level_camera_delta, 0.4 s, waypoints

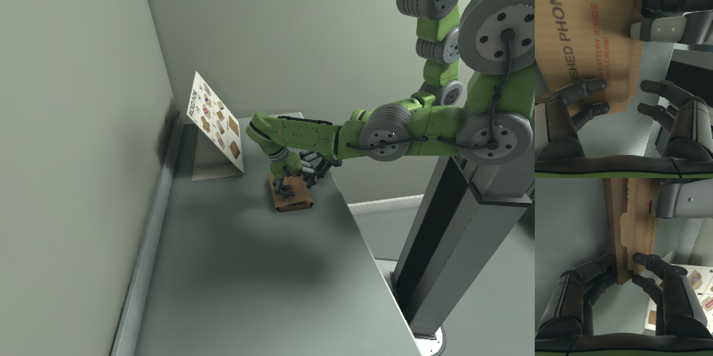R 90 607 777, -74 67 -10, -66 -74 -10, 24, tips 19 -20 147, 18 20 147, -18 20 146, -18 -20 147. L 73 594 680, 41 91 6, 90 -42 13, 40, tips 18 27 130, 18 -29 131, -18 -27 130, -18 28 130. Base. Camera 643, -3 63 78, 100 5 0

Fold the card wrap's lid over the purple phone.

R499501501500500500499t500500500m500500500r500500500 L430496536500501495484t500495500i500511499m500509500r500491500 B500500500
